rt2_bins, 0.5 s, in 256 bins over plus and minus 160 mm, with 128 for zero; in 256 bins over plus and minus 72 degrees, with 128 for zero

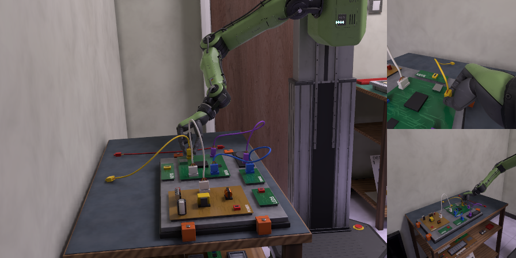R 384 -596 838, 52 -5 -85, 5 -99 9, 5, tips 20 32 124, 16 59 125, 7 45 63, -10 43 56. Base. Camera 1671 -613 1271, -96 3 -27, 4 100 -5

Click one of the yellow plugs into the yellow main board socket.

0 127 128 123 126 133 132 255 126 128 128 128 128 128 128 128 127 128 128 128 128 128 128
